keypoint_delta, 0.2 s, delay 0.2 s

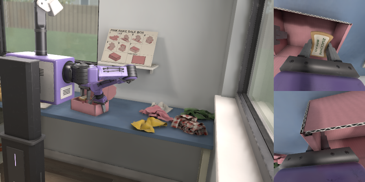R -211 605 1678, 20 93 32, -87 2 49, 13. L -357 536 1747, -1 100 0, -87 0 50, 49. Base. Camera 629, 2 25 97, 100 -7 0

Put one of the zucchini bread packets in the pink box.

R498504500503498503511499499 L510573500505500497498499502 B500500500
